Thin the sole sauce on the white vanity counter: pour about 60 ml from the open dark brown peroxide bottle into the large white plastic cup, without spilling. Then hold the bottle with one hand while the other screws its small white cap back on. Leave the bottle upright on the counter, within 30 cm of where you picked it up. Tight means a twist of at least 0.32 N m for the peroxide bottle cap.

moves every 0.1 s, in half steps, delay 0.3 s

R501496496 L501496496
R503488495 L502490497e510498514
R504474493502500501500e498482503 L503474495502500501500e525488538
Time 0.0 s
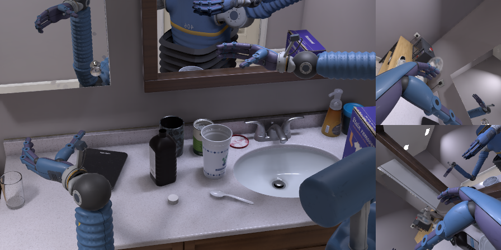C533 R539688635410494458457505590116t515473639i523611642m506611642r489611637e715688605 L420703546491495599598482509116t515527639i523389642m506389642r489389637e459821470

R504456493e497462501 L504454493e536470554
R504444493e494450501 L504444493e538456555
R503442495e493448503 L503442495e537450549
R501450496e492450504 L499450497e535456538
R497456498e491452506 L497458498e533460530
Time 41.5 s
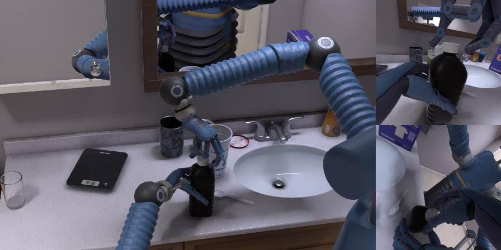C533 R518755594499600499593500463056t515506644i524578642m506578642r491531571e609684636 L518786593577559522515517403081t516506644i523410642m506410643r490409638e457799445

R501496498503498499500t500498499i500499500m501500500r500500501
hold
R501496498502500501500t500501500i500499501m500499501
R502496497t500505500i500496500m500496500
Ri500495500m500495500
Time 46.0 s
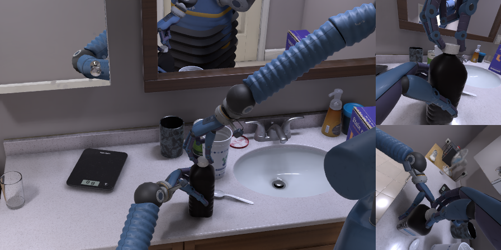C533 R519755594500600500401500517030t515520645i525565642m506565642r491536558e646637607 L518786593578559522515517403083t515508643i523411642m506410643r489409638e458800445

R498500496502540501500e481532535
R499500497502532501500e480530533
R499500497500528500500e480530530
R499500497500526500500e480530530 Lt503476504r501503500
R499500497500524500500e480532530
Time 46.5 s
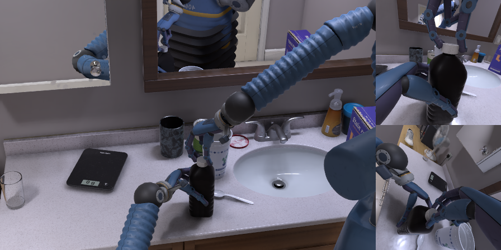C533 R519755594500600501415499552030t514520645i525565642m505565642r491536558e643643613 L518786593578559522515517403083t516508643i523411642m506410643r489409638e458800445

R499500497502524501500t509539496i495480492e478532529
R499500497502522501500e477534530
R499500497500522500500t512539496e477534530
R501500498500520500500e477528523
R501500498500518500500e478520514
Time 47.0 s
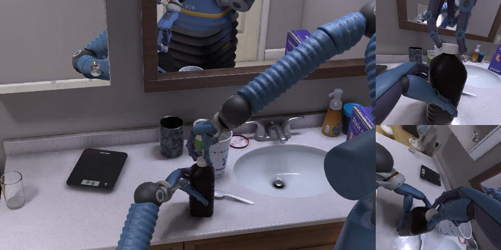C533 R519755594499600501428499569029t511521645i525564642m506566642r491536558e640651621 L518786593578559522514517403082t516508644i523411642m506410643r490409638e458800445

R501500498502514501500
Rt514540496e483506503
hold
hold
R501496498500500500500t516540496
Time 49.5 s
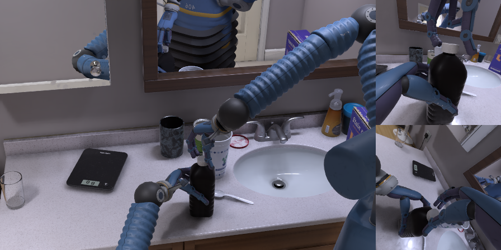C533 R519755594499600501438499578060t515503643i524578642m506579642r491532570e638655625 L518786593578559522515517403081t518506644i522410642m506410643r490409638e458799445

R501496498e495524518
Re495526518 Lt500477504r501503500
L501498498t500489503i500508500m500504500r500502500
Lt500501500i500499500m500500501r499500500
Lt500503500m500499500r500499500
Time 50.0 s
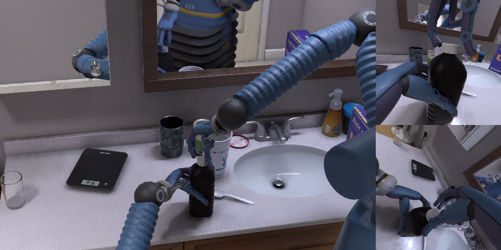C533 R519755594499600501439499579060t515503643i524578642m506579642r491532570e638661629 L518786593578559522515517403082t516507644i522410642m506410643r489409638e458799445

Lt500501500i500499500
Lt500500498i500499500m500499499r500499500
Lt500501498i500498500m500498500r500498500
Lt500505498i500494500m500494500r500494500
Lt500511498i500490500m500489500r500490500
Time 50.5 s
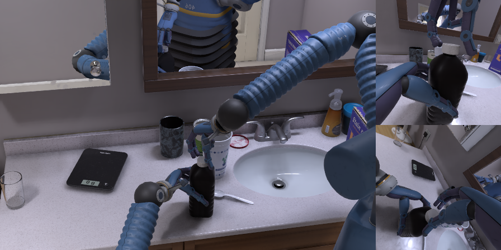C533 R519755594499600501439499579060t515503643i524578642m506579642r491532570e638661629 L518786593578559522515517403086t516510644i523409642m506409643r490408638e458800445

Lt500515496i500488499m500488499r500489500
Lt500512497i500489500m500489499r500489499
Lt500506499i500491500m500491500r500491499
Li500495500m500495500
hold
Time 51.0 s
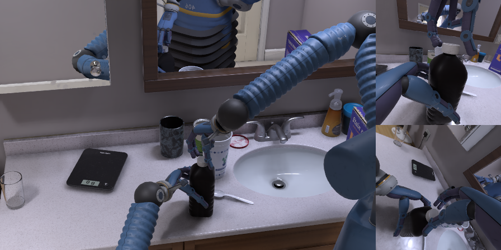C533 R519755594499600501439499579060t515503643i524578642m506579642r491532570e638661629 L518786593578559522515517403113t515524639i523396642m506396642r489395638e458800445

hold
hold
hold
hold
hold
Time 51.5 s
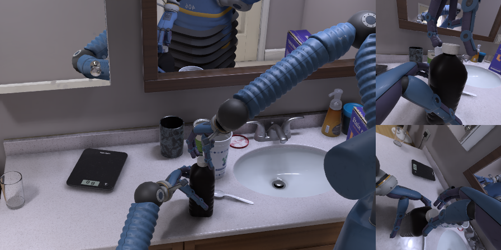C533 R519755594499600501439499579060t515503643i524578642m506579642r491532570e638661629 L518786593578559522515517403116t515527638i523389642m506389642r489388637e458800445

hold
hold
R499494497
R499490497i500501500
R501482496t500498500i500503500m500502500
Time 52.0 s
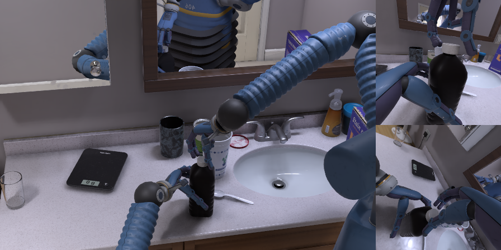C533 R519755594499600501439499579060t515503643i524578642m506579642r491532570e638661629 L518786593578559522515517403116t515527638i523389642m506389642r489388637e458800445

R502472497t500499500i500501500m500501500
R503460495t500497499i500504500m500504500e508496498
R506452494t500499500i500501500m500501500e514494497 L499496497
R518448488t500496499i500504500m500504500e522490493 L499494497
R535446477t500499500i500501500m500501500e533488491 L497494498
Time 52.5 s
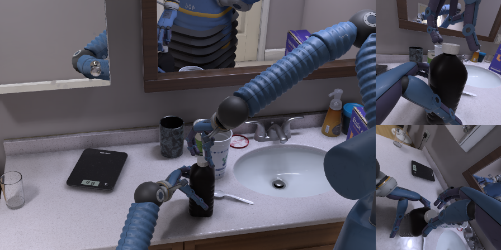C533 R519751594499600501439499579063t515502643i524580642m506580642r491532570e640660628 L518786593578559522515517403116t515527638i523389642m506389642r489388637e458800445

R554446466t500496499i500503500m500503500e547490491 L492490497
R571450459t500499500i500501500m500501500e557492490 L485484497
R576454455t501496499i500504500m500504500e559494491 L477476499
R570458458t501500500i500501500m500501500e554494491 L468468500
R554470466t500497499i500503500m500503500e539498492 L461466500
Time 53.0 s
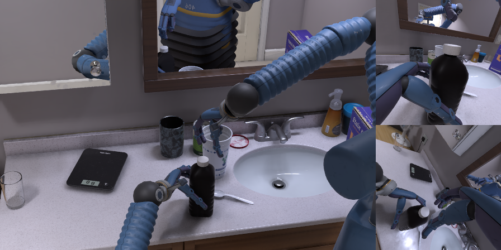C533 R528738589499600501439499579071t514498642i524584642m507584642r491532570e652657626 L516785593578559522515517403116t515527638i523389642m506389642r489388637e457799445

R537480477i500503500m500502500 L454464500
R519486486t500497499 L444456501
Ri500501500m500501500 L437446501
L432442500
Rt500499500 L432444500
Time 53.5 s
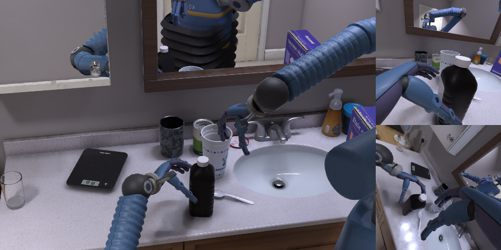C533 R542731581499600501439499579078t515496642i524588642m507588642r491532570e663656623 L506777594578559522515517403116t515527638i523389642m506389642r489388637e455794446

L446452502
L464466500
L481480499
hold
L499496497
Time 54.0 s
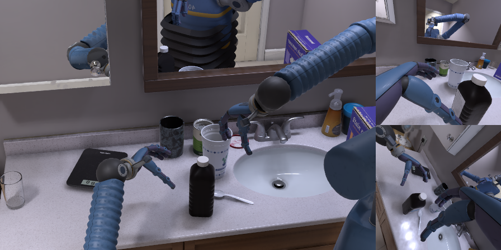C533 R543730581499600501439499579079t515494642i524589642m507589642r491532570e663656623 L490764595578559522515517403116t515527638i523389642m506389642r489388637e452787448

hold
R502496497
hold
hold
hold
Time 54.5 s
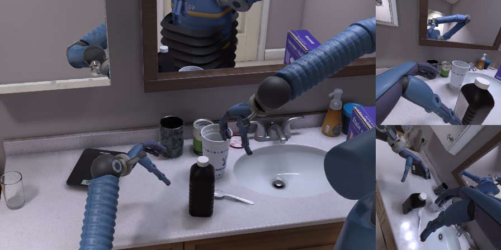C533 R543730580499600501439499579080t515494642i524589642m507589642r491532570e663656623 L488763595578559522515517403116t515527638i523389642m506389642r489388637e452786449

hold
hold
hold
hold
hold
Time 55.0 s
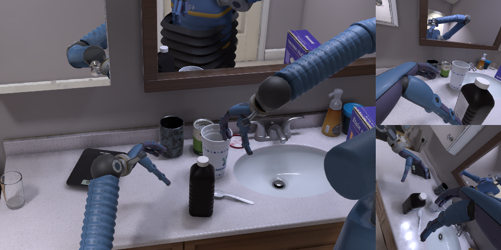C533 R543730581499600501439499579080t515494642i524589642m507589642r491532570e663656623 L488763595578559522515517403116t515527638i523389642m506389642r489388637e452786449

hold
hold
hold
hold
hold
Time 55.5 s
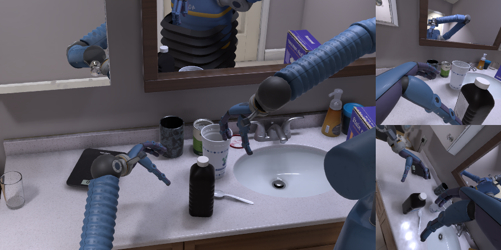C533 R543730581499600501439499579080t515494642i524589642m507589642r491532570e663656623 L488763595578559522515517403116t515527638i523389642m506389642r489388637e452786449

hold
hold
hold
hold
hold
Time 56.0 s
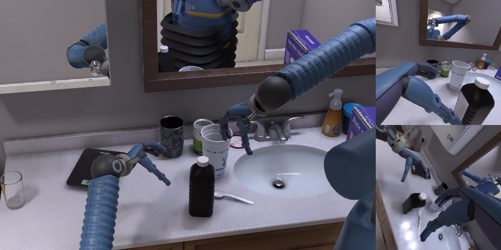C533 R543730581499600501439499579080t515494642i524589642m507589642r491532570e663656623 L488763595578559522515517403116t515527638i523389642m506389642r489388637e452786449

hold
hold
hold
hold
hold
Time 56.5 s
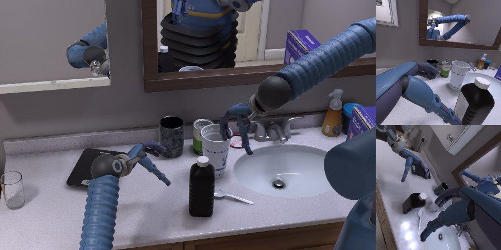C533 R543730581499600501439499579080t515494642i524589642m507589642r491532570e663656623 L488763595578559522515517403116t515527638i523389642m506389642r489388637e452786449

hold
hold
hold
hold
hold
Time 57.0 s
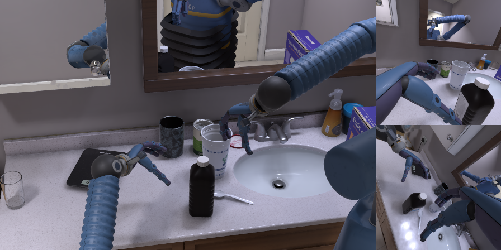C533 R543730581499600501439499579080t515494642i524589642m507589642r491532570e663656623 L488763595578559522515517403116t515527638i523389642m506389642r489388637e452786449

hold
hold
hold
hold
hold
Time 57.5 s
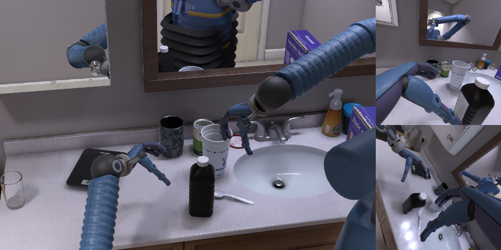C533 R543730581499600501439499579080t515494642i524589642m507589642r491532570e663656623 L488763595578559522515517403116t515527638i523389642m506389642r489388637e452786449

hold
hold
hold
hold
hold
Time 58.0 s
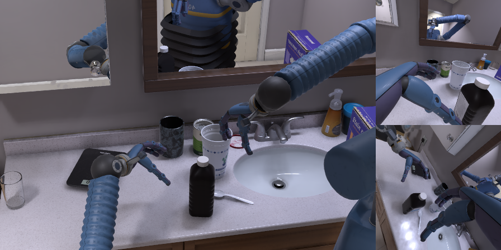C533 R543730581499600501439499579080t515494642i524589642m507589642r491532570e663656623 L488763595578559522515517403116t515527638i523389642m506389642r489388637e452786449

hold
hold
hold
hold
hold
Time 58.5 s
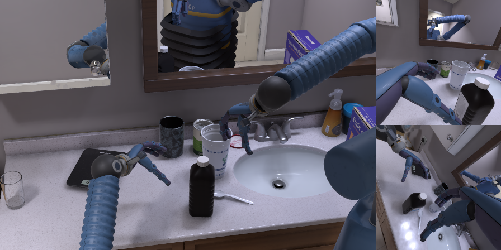C533 R543730581499600501439499579080t515494642i524589642m507589642r491532570e663656623 L488763595578559522515517403116t515527638i523389642m506389642r489388637e452786449

done
